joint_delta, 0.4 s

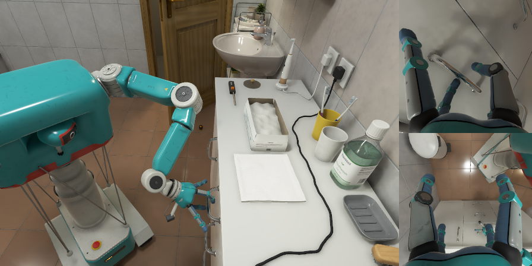R joints 123 72 -68 113 130 -104 -14, 349 -204 1027, 0 0 -100, 0 100 0, 126, tips 0 -73 123, 72 0 123, 0 72 123, -72 0 123. L joints 92 45 -105 100 -139 92 -47, 579 293 697, 57 58 -58, -40 -41 -82, 34, tips 0 24 123, 94 0 111, 0 -24 123, -94 0 110. Torso joints 250. Camera 883 -46 1402, -55 53 -64, 68 73 2

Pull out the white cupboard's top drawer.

L474482490471478482513501t500500500i503500497m500500500r498500498
